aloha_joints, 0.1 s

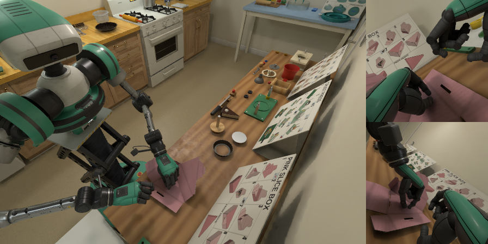R joints -2 68 -17 124 48 -16 9, 465 -187 948, 45 28 -85, 67 52 53, 22, tips 17 21 106, 17 72 107, 6 43 75, -9 40 66, -21 39 60. L joints 33 13 -50 96 18 -47 28, 509 -107 898, 20 -34 -92, -81 47 -35, 0, tips 15 -40 123, 16 -57 125, 6 -44 74, -10 -40 66, -22 -39 59. Torso joints 303. Base. Camera 712 -393 1658, -27 64 -72, 93 36 -2
[0.569, 0.229, -0.868, 1.679, 0.309, -0.827, 0.481, 0.00, 0.015, -0.040, 0.123, 0.016, -0.057, 0.125, 0.006, -0.044, 0.074, -0.010, -0.040, 0.066, -0.022, -0.039, 0.059, -0.032, 1.193, -0.303, 2.168, 0.836, -0.274, 0.163, 0.22, 0.017, 0.021, 0.106, 0.017, 0.072, 0.107, 0.006, 0.043, 0.075, -0.009, 0.040, 0.066, -0.021, 0.039, 0.060, 0.303, 0.000, 0.000, 0.000]

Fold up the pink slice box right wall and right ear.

[0.571, 0.224, -0.871, 1.673, 0.317, -0.840, 0.480, 0.20, 0.017, -0.016, 0.127, 0.016, -0.057, 0.125, 0.007, -0.043, 0.074, -0.010, -0.040, 0.066, -0.021, -0.039, 0.060, 0.203, 1.100, -0.481, 2.057, 0.916, -0.400, 0.100, 0.22, 0.017, 0.021, 0.107, 0.017, 0.072, 0.107, 0.006, 0.043, 0.075, -0.009, 0.040, 0.066, -0.021, 0.040, 0.060, 0.302, 0.000, 0.000, 0.000]
